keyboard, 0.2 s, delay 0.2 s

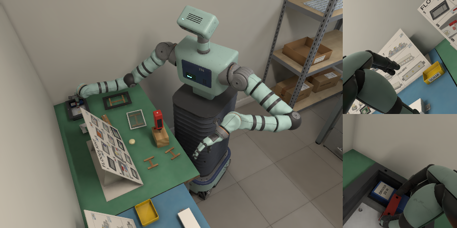R -669 1125 1230, -33 94 -13, -41 -2 91, 24, tips 13 13 104, 13 62 105, 6 37 56. L 99 955 682, -36 89 -28, 70 45 55, 81, tips 13 10 103, 18 -89 104, 3 -89 105. Base. Camera 1165, -3 71 70, 100 4 0

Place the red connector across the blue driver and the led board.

R> z6 thumb 0 -3 0 index 0 3 0
